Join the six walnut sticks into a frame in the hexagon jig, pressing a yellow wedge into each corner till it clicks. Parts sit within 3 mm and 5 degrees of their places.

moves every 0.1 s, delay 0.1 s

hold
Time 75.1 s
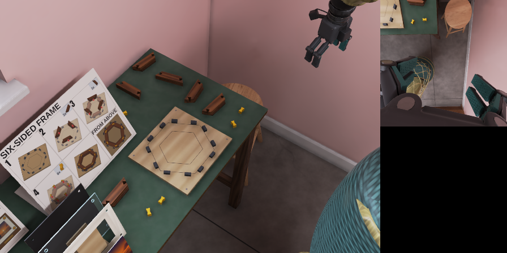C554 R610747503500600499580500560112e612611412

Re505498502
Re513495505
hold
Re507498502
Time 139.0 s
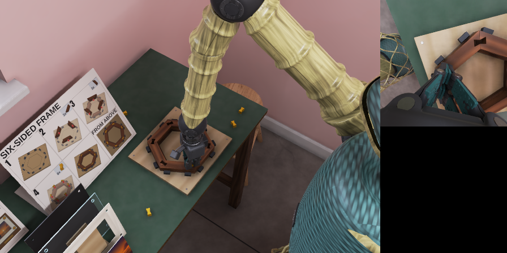C554 R505818447500600500458500591000e527642442

hold
Re493511508
hold
Re493511506
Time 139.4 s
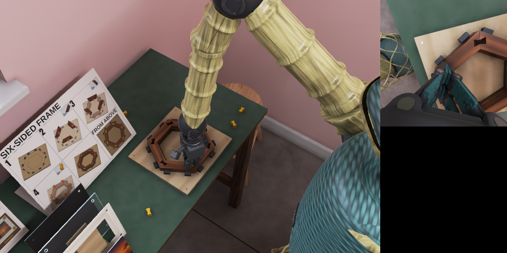C554 R505818447500600501458500591000e528642445

hold
Re492511505
hold
Re493511506
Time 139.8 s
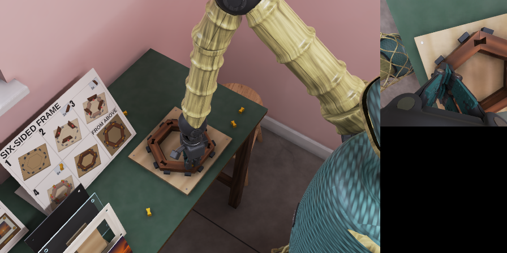C554 R505818447500600501458500591000e529642448

hold
Re492511505
hold
Re492511505
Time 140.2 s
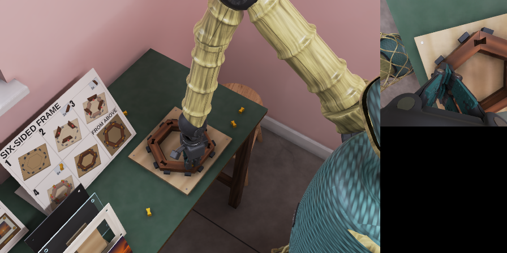C554 R505818447500600501458499591000e530643453

hold
Re493511506
Re494512509
R501513499499501500500e494512510
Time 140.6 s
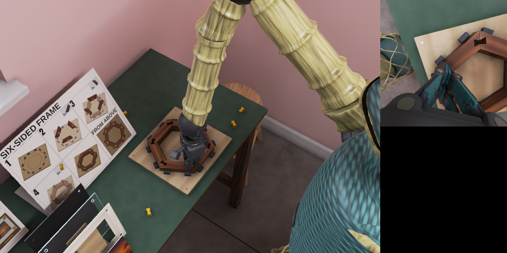C554 R505818447500600501458499591000e532644459

Re494512510
Re496513513
R502513499e497515517
R502512499499500500532e499515520
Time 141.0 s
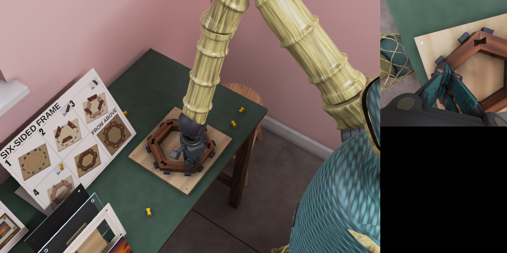C554 R505818447500600500458500591000e536646469

R502503499e505508516
R501492498500502500500e511498510
R492481491500512500500
R482473481500524501500
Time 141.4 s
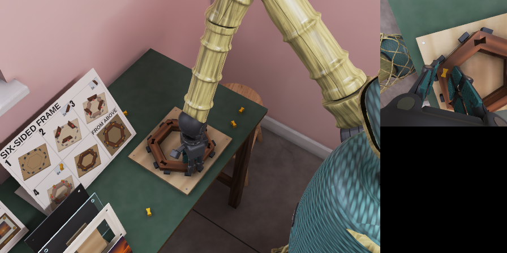C554 R505815446500600500461500592032e541648477

R475479471500535500500
R469490464500543500500e479491456
R466498461499546500500e473496451
R467500462499547500500e473498448
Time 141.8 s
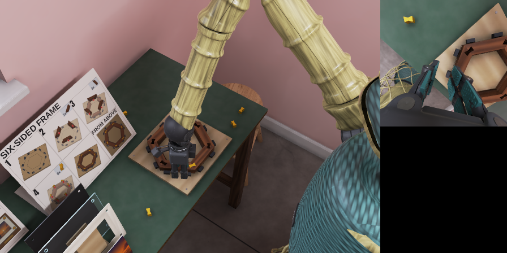C554 R493808433500600501516499599032e538642465

R467500462499547500500e476500448
R467501462500547501500e479503449
R468504463500545501500e480506450
R470508466499542500500
